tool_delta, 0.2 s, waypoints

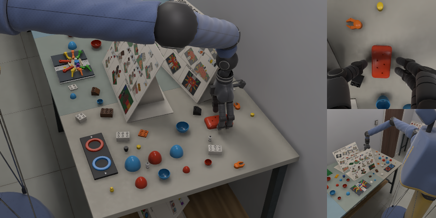R 227 1166 1295, 0 100 0, 21 0 -98, 75, tips 0 -49 177, 15 48 178, -15 48 178. Base. Camera 1999, 1 66 75, 100 -1 0

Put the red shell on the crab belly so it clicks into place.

R499500509500500499501t500500500i500500500m500500500 B500500500
